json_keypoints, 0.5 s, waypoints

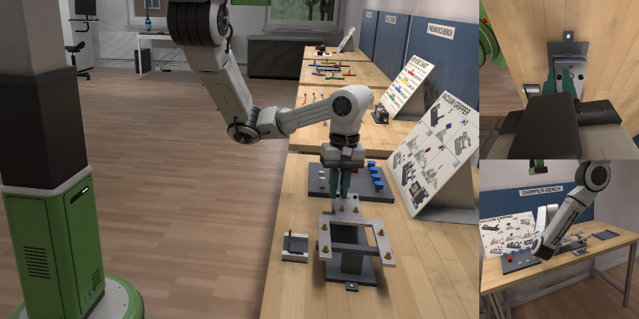R 664 48 90, 0 0 -100, 98 20 0, 16. Base. Camera 583 -906 528, -16 92 -36, 98 18 2
{"arm": {"points": [664.6, 48.0, 210.3, 646.9, 44.1, 90.3, 682.0, 51.3, 90.3]}, "base": [0.0, 0.0, 0.000]}

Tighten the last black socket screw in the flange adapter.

{"arm": {"points": [664.8, 48.1, 211.0, 656.0, 42.6, 91.1, 673.3, 52.7, 91.0]}, "base": [0.2, 0.0, 0.000]}
